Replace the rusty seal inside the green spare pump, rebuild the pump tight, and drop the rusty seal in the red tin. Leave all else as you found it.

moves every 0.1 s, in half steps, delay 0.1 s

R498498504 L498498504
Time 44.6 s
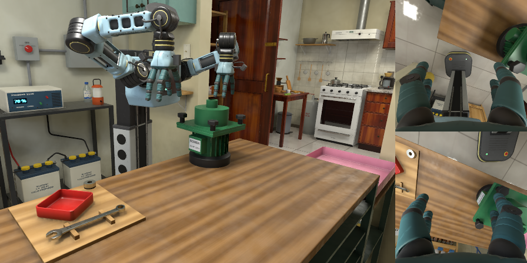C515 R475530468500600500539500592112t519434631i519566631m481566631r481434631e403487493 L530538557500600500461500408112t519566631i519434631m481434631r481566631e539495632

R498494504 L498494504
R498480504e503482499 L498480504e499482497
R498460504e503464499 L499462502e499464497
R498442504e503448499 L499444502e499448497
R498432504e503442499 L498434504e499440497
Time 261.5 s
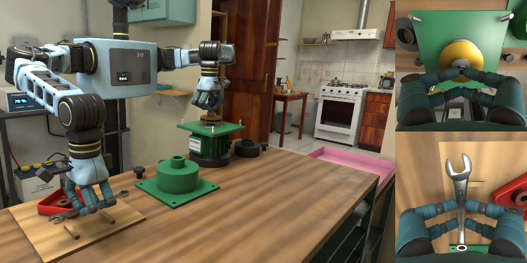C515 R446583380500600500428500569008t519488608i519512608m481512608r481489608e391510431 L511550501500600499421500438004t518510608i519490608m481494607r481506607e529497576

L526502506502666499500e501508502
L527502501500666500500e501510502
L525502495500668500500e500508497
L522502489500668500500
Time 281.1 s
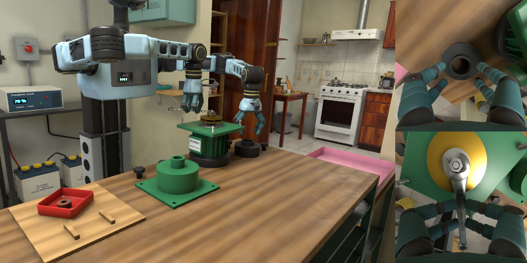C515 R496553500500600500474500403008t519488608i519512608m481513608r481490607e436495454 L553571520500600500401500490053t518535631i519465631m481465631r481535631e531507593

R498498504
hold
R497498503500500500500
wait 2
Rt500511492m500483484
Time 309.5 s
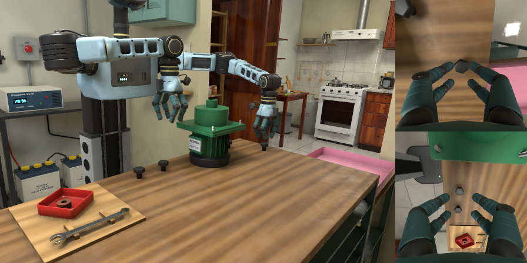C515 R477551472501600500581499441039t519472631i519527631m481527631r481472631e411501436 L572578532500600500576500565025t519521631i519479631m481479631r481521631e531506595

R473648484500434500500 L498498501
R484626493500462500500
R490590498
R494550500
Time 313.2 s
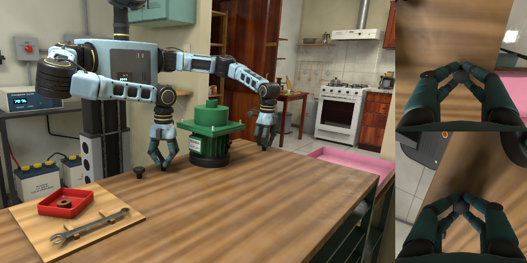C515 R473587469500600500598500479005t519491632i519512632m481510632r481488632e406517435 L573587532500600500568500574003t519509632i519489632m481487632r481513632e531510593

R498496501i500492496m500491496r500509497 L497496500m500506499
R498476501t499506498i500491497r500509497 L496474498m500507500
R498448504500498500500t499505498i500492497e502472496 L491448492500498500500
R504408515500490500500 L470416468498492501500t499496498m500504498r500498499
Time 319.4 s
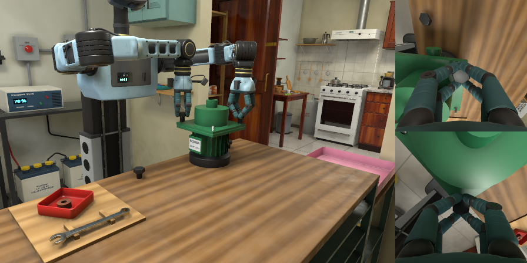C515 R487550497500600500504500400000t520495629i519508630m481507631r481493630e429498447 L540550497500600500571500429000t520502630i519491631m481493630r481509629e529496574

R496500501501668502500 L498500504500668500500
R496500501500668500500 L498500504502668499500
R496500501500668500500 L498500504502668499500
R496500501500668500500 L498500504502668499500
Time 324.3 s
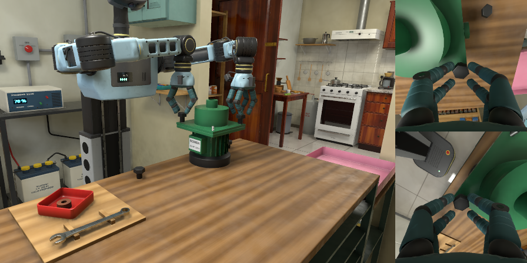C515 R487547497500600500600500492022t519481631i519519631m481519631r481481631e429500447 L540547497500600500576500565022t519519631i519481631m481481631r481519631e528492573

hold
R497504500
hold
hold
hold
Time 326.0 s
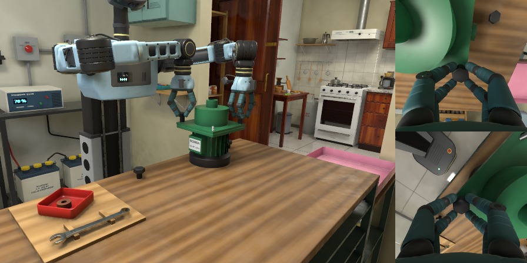C515 R487549497500600500600500496013t519486631i519514631m481515631r481485631e429502446 L540549498500600500564500577013t519514631i519485631m481484631r481514631e528493573

R498498501500586500500t500503500i500495500m500495500r500505500 L497498500500552500500t500495500i500505500m500504500
R497500500500622500500t500499500i500494500m500495500r500505500 L497500500500600500500t500495500i500500499m500504500r500495500
R497500500500646500500i500494500m500499500r500505500 L497500500500632500500t500495499i500499499m500505500r500500499
R497500500500658500500i500493500r500506500 L497500500500652500500t500494499m500505500r500500499
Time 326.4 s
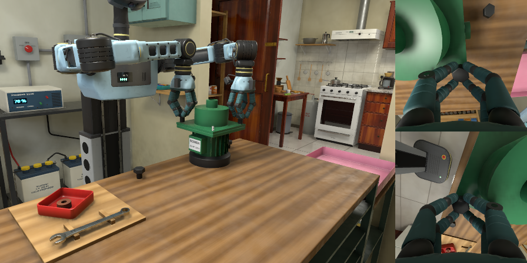C515 R487549497500600500588500453008t519487632i519511632m481511632r481489632e429501447 L540549497500600500583500556007t519510632i519487632m481487631r481510632e528494573

R497500500500664500500i500494499m500500499r500507499 L497500500500660500500m500506500e499502496
R497500500500666500500t500505498i500491496m500491497r500508496 L496500501500662500500m500506500
R497502500500666500500t500513494i500480488m500479490r500520489 L497500503499664498500m500507499
R497502500500666500500t500520490i500470480m500470483r500530481e496486498 L497502503499664498500t499491496i500512496m500513494r500488495
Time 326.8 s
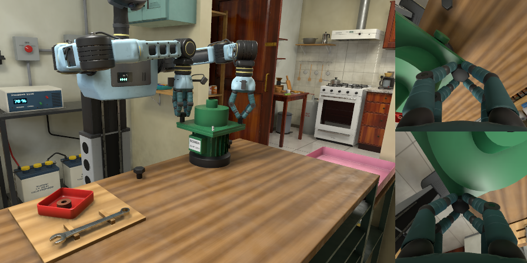C515 R487549497500600500521500402006t519487631i519509632m481510631r481490632e429500447 L540549497500600500597500475006t520508632i519485631m481490632r481512631e528495573

R498500501500666500500t500520490i500469479m500470482r500532479 L497502503500664500500t499484491i500523489m500523486r500476488
R498498501500666500500i500471481m500473483 L500502503502664499500t499479487i500530483m500531479r500469481
R498498501500668500500 L500500503500664500500
R498498501502668499500 L500498503499664498500t498483490m500527482
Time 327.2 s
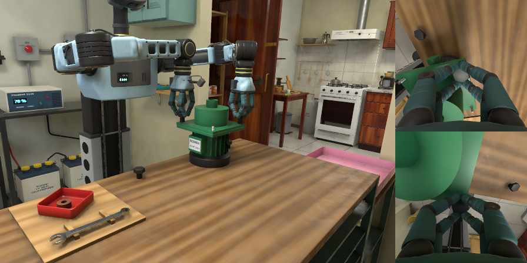C515 R487550497500600500437500422000t520491629i519506631m481506630r481492631e429498447 L540549497500600500542500409000t520503629i519490630m481494630r481509630e528496573

R500498500502668499500 L500498503499664498500t498484491
R500498500500666500500 L501498502499664498500
R500498500500666500500 L501498502499664498500
R502498499500666500500 L501498502500664500500e499498498
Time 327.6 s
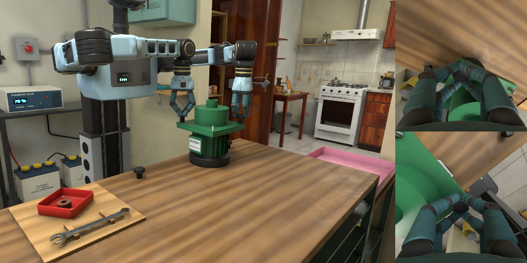C515 R487550497500600500400500501000t520491629i519506631m481506630r481492631e429497447 L540549497500600500457500410000t520503629i519490630m481495630r481509630e529497573

R500498497500666500500 L500498500499664498500
R500498497500668500500 L500498500499664498500
R500498497500668500500 L500498500499664498500
R499498496500668500500 L500498500500664500500
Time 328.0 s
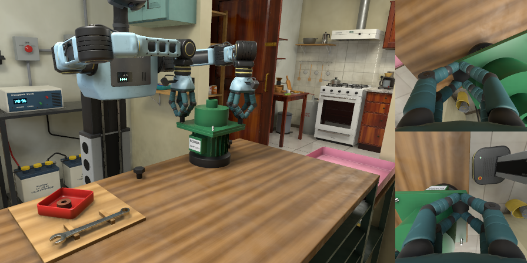C515 R487550497500600500438500578000t520491629i519506631m481506630r481493631e429495447 L540550497500600500403500476000t520503629i519490630m481495630r481509630e529497573

R497498497500666500500 L500498500500664500500
R497498497500658500500 L500498500500664500500
R497498497500642500500 L498498501499660498500
R497498497500600500500 L498498501499646498500
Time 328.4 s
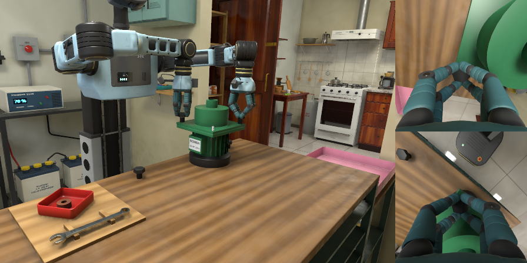C515 R487550497500600500520500598000t520491629i519506631m481506630r481493631e429493447 L540550497500600500419500559000t520503629i519490630m481495630r481509630e529499573

R496498498500558500500m501473482r501529481 L498498501500624500500
L498498501500584500500
R495498497 L498498501500548500500
hold
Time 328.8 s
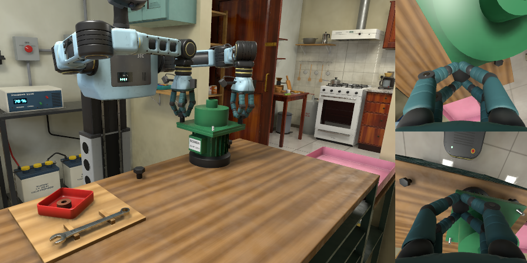C515 R487550497500600500552500585000t520491629i519506631m481506630r481493631e429492448 L540550497500600500470500595000t520502629i519490630m481495630r481508630e529499573

hold
hold
hold
R496490498t499512494i501478487m501479487r501522487 L498490501t499485491r500472483
R496480498500494500500t500504498i500492496m500492496r500508496 L498480501500494500500t499492495i500519490m500518489r500480489
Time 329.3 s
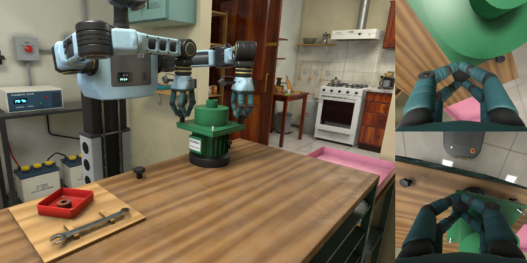C515 R487550497500600500553500585000t520491629i519507631m481506630r481493630e429492447 L540550497500600500476500597000t520502629i519490630m481495630r481508630e529499573

R496474498499468498500t500499500i500501500m500501500r500499500 L498474501500466500500t499506500i500504498m500500498r500497497
R496470498499434498500t500497500i500503500m500503500r500497500 L498470501500434500500t499515502i500493501m500487501r500509501
R494474500499394498500t500494500i500503499m500504500r500495500 L498470501500394500500t499516502i500490501m500485501r500511501e496482493
R496488501499364498500t499491501i500510499m500510500r500489500 L496484501500366500500t498514502m500486502r500512502e496484493
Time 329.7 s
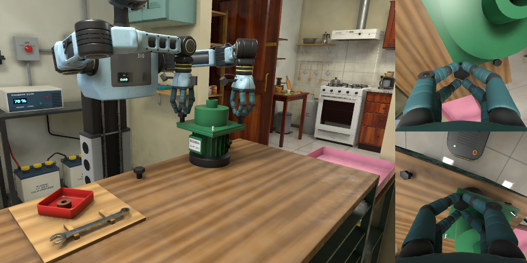C515 R487547497500600500536500593004t520490629i519510631m481508630r481491631e428491447 L540547497500600500458500591007t520512630i519488630m481490630r481511630e529499573

R498498501500348500500i500509500m500510501 L497496500500348500500t499505501i500494501m500493501r500506501
R502500499500340500500t499496501 L499500498500342500500m500498500r500502500
R499500498500338500500t499498501 L499500498500340500500
R497498500499338498500 L498498501500338500500
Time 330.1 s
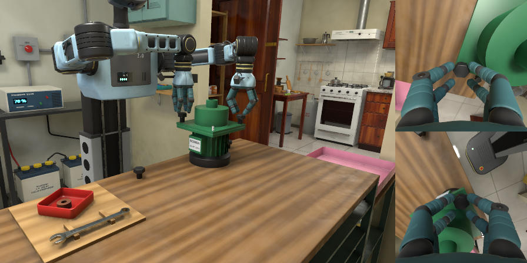C515 R487546497500600501458499591021t519482630i519518631m481518631r481482631e428493447 L540546497500600500406500533023t519520631i519481631m481481631r481519631e528496573

R496498501499338498500 L497498503500338500500
R497498503499338498500 L497498503499338498500i500501500
R497498503499336498500 L496498501500338500500
R498500501499336498500 L497498500500338500500
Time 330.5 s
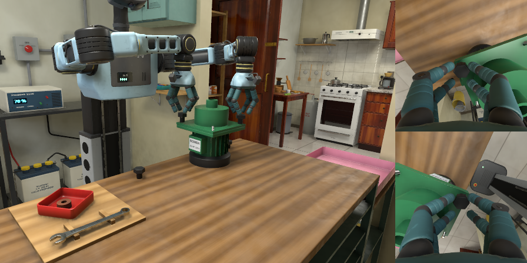C515 R487546497500600500403500526022t518481631i519519631m481519631r481481631e429496447 L540546497500600500414500449023t519520631i519481631m481481631r481519631e528496573

R497500500499336498500 L497498500500338500500e498490494
R497500500499338498500 L497498500502338499500
R497498500499338498500 L496498501500338500500
R497500500499338498500 L497498503500338500500
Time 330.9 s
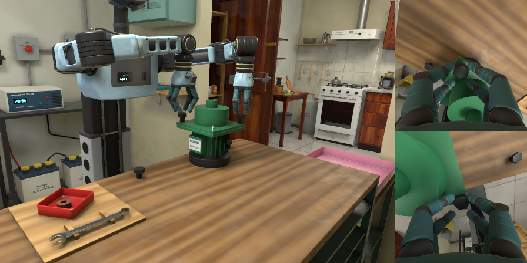C515 R487546497500600500418500442022t518481631i519519631m481519631r481481631e429498447 L540546497500600500483500401022t519520631i519481631m481481631r481519631e528495573

R498500501499336498500 L498498501500338500500
R498498501500336500500 L498498501500338500500
R498498501500336500500 L497500500500338500500
R497498500500338500500 L496500501500338500500e497490497
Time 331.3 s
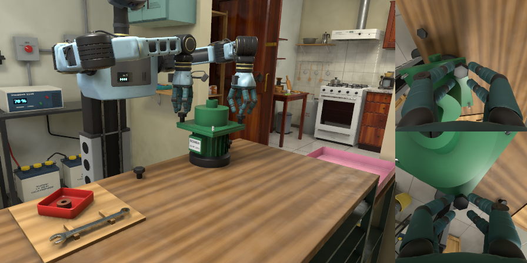C515 R487546497500600500492500400022t518481631i519519631m481519631r481481631e429499447 L540546497500600500565500424022t519520631i519481631m481481631r481519631e528494573

R496500501499338498500 L496500501500338500500
R496500501499338498500 L496498501500338500500
R497500500499336498500 L497498500500338500500
R498500501499340498500 L498498501500342500500
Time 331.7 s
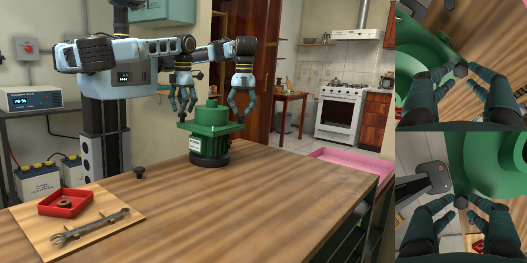C515 R487546497500600500571500430022t518481631i519519631m481519631r481481631e430501447 L540546497500600500600500500022t519520631i519481631m481481631r481519631e528493573

R498502501500354500500 L498502501500356500500
R498506501500376500500 L498508501500378500500
R498516501500416500500 L498516501500416500500
R497524500500452500500 L496522501
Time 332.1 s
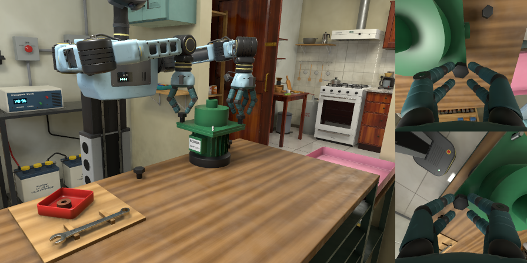C515 R487547497500600500600500499022t518481631i519519631m481519631r481481631e430502447 L540547497500600500573500569022t519520631i519481631m481481631r481519631e528492573

R497520500 L496520501
R497512500
hold
hold
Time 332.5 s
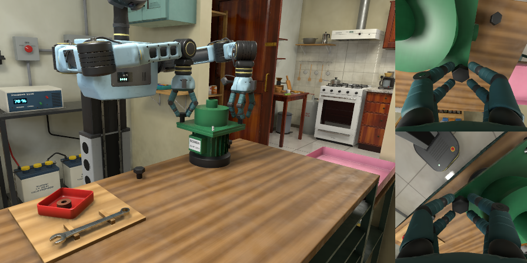C515 R487550497500600500599500513022t518481631i519519631m481519631r481481631e430504447 L540550497500600500563500578022t519520631i519481631m481481631r481519631e528493573

hold
R497500500500508500500t500505500i500495500m500495500r500504500 L498498501500494500500t500494500i500505500m500504500r500495500
R497500500500514500500 L498498501500488500500
R497498500500520500500t500505500i500495500m500495500 L498498501500484500500t500494500i500505500m500504500r500495500
R498498501500528500500t500505500i500495500m500495500r500504501 L497498500500490500500t500494500i500505500m500504500r500495500
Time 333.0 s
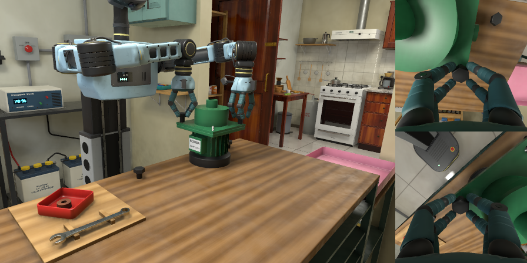C515 R487550497500600500599500510016t518484631i519516631m481516631r481483631e430504447 L540550497500600500561500579015t519516631i519484631m481483631r481516631e528493573

R498498501500560500500t500505500i500495500m500495500r500504501 L497498500500520500500t500494500i500505500m500504500r500495500e498496494
R498500501500598500500t501500500i500495500m500495500r500504500e501492502 L497498500500560500500t500494499i500499500m500504500r500495500
R497500500500634500500t500499500i500494500m500495500r500505500 L498500501500602500500t500493499i500499500m500504500r500495500
R497500500500652500500i500494500m500499500r500506500 L498500501500634500500m500504500r500500499
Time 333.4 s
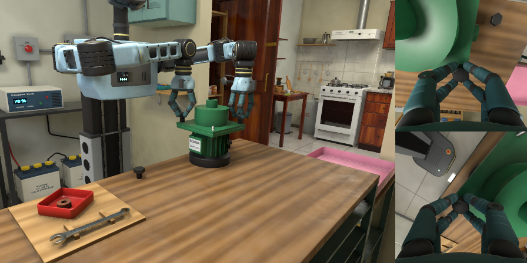C515 R487550497500600500599500483008t519488632i519512631m481511632r481487631e430504447 L540549497500600500566500576007t519510632i519487632m481487631r481511631e528493573

R498500501500662500500i500494500 L497500500500652500500m500505500r500500499
R498500501500666500500i500495499r500507499 L496500501500662500500
R497500503500666500500t500504499i500492497m500492497r500508497 L496500501500664500500m500506499
R497502503500666500500t500512495i500481490m500480491r500520490 L497500503500666500500m500506499
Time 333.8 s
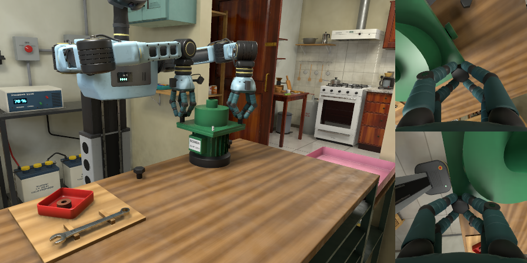C515 R487549497500600500554500416007t519486631i519509633m481512632r481488633e430502447 L540549497500600500599500511006t520508632i519485632m481489632r481512631e528494573

R498502501502666499500t500519490i500470481m500470483r500530482 L498500501500666500500t499494497i500508497m500508497r500494498
R498500501502666499500t500520489i500467478m500468480r500533479 L498500501499666498500t499486493i500520491m500519490r500482492e500504497
R500500503500666500500 L500500503499664498500t499479488i500529484m500529482r500472484
R500498503500666500500t499517491m500471481 L500500503499664498500t499478487i500530482m500531480r500471482
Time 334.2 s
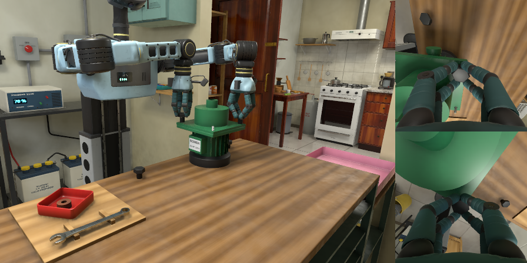C515 R487550497500600500468500405000t519491629i519506631m481507631r481492631e429502447 L540550497500600500571501429003t520507631i519488631m481491631r481510631e528496573

R501498502500668500500 L500498503500664500500t498482489m500529481
R501498502500668500500i500470480 L500498503500666500500i500528483
R501498502500668500500 L501498502500666500500m500527482
R501498502500666500500 L501498502499666498500
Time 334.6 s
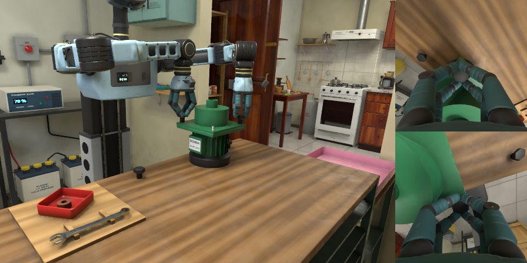C515 R487550497500600500406500465000t519491629i519506631m481507631r481492631e429501447 L540550497500600500491500400000t520502629i519490630m481494630r481509630e528496573

R501498502500666500500 L501498502499664498500
R503498500500666500500e497484500 L501498502499664498500
R502498499500666500500 L500498500500664500500e499500498
R502498499500668500500 L500498500500666500500
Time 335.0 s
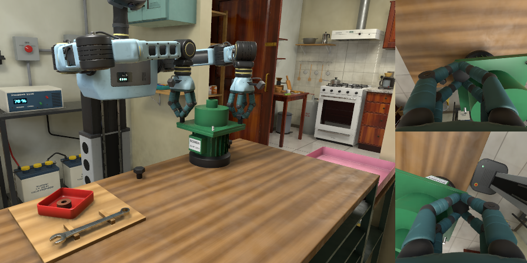C515 R487550497500600500414500551000t519491629i519506631m481507631r481492631e429500447 L540550497500600500417500444000t520502629i519490630m481494630r481509630e529498573

R502498499500668500500 L500498500499666498500
R502498499500666500500 L498498501499666498500
R499498498500662500500 L498498501500666500500
R499498498500650500500 L498498501500662500500
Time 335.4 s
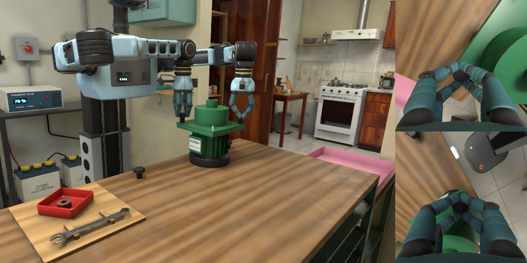C515 R487550497500600500486500599000t519491629i519506631m481507631r481492631e429497447 L540550497500600500404500529000t520502629i519490630m481494630r481509630e529498573

R499498498500610500500 L498498501500648500500
L498498501500626500500
L498498501500586500500
hold
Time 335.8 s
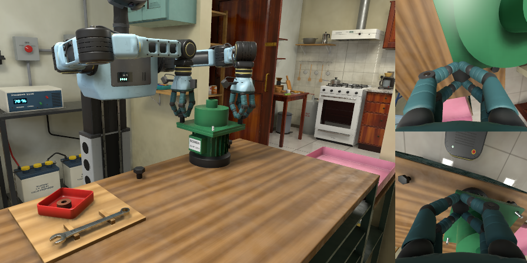C515 R487550497500600500550500587000t519491629i519506631m481507631r481492631e429496447 L540550497500600500456500590000t520502629i519490630m481494630r481509630e529499573

hold
hold
hold
hold
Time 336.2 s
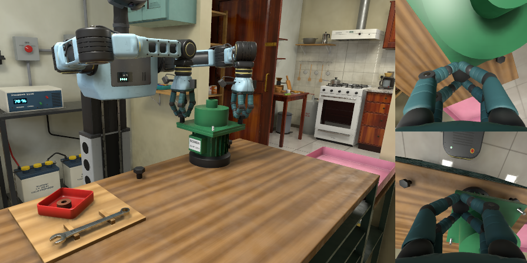C515 R487550497500600501553500585000t519491629i519506631m481507631r481492631e429496447 L540550497500600500475500597000t520502629i519490630m481494630r481509630e529499573

R499490498t499512495i500476486m501477487r501523487 L498490501t499484490r500473483
R499480498499494498500t500504498i500491496m500492496r500508496 L498480501500494500500t499491494i500519489m500518488r500481489
R499474498499460498500t500499500i500501500m500501500r500499500 L498474501500458500500t499506499i500504497m500501497r500497497
R497472500499418498500t500497500i500503500m500503500r500497500 L498470501500418500500t499516502i500492501m500487501r500509501e496480495
R497474500499376498500t500495500i500504499m500505500r500495500 L497470503500376500500t499516502i500490501m500485502r500511501
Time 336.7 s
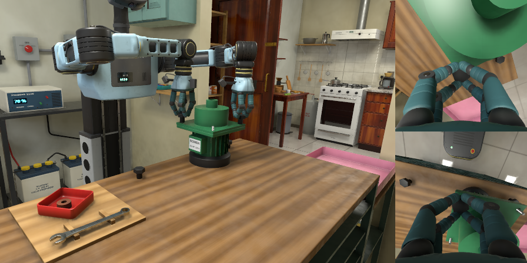C515 R487549497500600500550500587002t520490630i519508632m481508631r481491631e429496447 L540550497500600500472500596000t521504629i519490630m481495629r481509630e529499573

R496486501499352498500t499491501i500511498m500511500r500489500 L497484503500352500500t498514502i500489502m500485502r500511502
R497496500500340500500t499494501i500510499r500491500 L497498500500340500500t499505501i500494501m500493501r500506501
R500500500500336500500 L499500498500336500500i500498500r500502500
R499500498499334498500t500499501 L497500500500336500500
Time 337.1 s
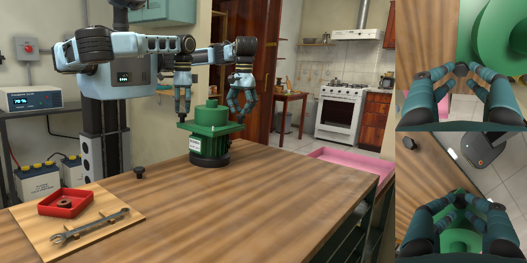C515 R487546497500600500482500598018t519483630i519516631m481516631r481483631e429496447 L540546498500600500416500554023t519520631i519481631m481481631r481519631e528496573

R497500500499334498500i500501500 L496498501500334500500t500499500
R496498501499334498500t500499500 L497498503500334500500
R497498503499334498500 L497498503500334500500e499492498
R498498501499334498500 L498498501500334500500
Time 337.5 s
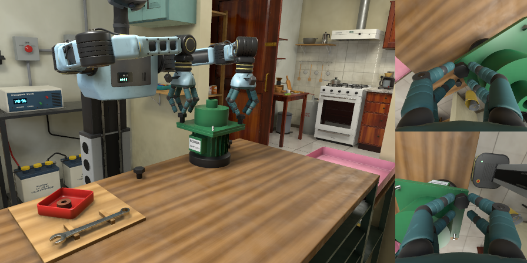C515 R487546497500600501412500548022t519481631i519519631m481519631r481481631e429498447 L540546497500600500405500469022t519519631i519481631m481480631r481519631e528496573

R497500500499334498500 L497498500500334500500
R497500500499334498500 L497498500500334500500
R497498500499334498500 L497498500500334500500
R497498500499334498500 L497498500502334499500
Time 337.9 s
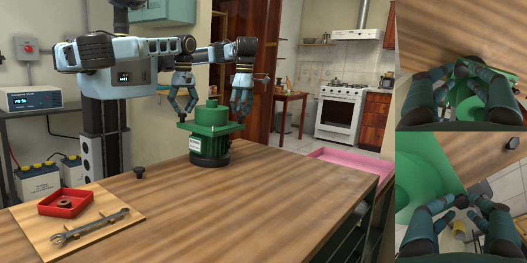C515 R487546497500600500408500461022t519481631i519519631m481519631r481481631e430500447 L540546497499600500464500407022t519519631i519481631m481480631r481519631e528495573

R498498501499334498500 L498498501502334499500e496490495
R497500500499334498500 L497498503502334499500
R497500500499334498500 L497500503500334500500
R497502500500342500500 L496502501500342500500
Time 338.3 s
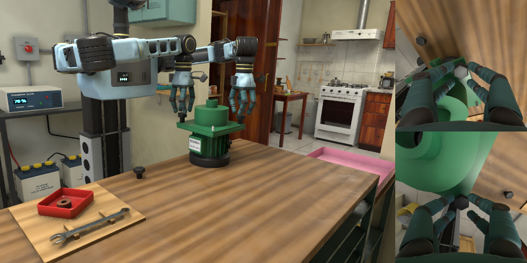C515 R487546497500600500472500404022t519481631i519519631m481519631r481481631e430501447 L540546497500600500550500414022t519519631i519481631m481480631r481519631e528494573

R496506501500358500500 L497508500500356500500
R497516503500398500500 L497516500500398500500
R498524501 L497522500
R497522500 L497520503
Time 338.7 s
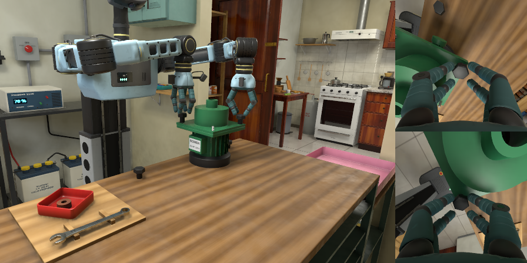C515 R487547497500600500548500412022t519481631i519519631m481519631r481481631e430502447 L540547497500600500597500475022t519519631i519481631m481480631r481519631e528493573

R497512500
hold
L497500500
hold
